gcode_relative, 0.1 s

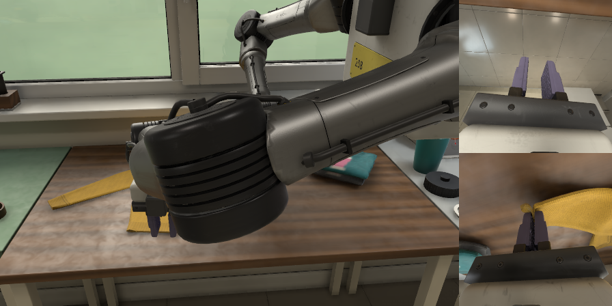R 239 -262 50, 0 0 -100, 99 -12 0, 4. L 477 71 143, 0 0 -100, -99 11 0, 24. Base. Camera 398 636 584, -7 -89 -46, -100 8 -1

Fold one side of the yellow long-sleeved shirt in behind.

T1 G91 G1 X6.2 Y0.4 Z10.9 A0.0 B0.0 C0.0 S0.0
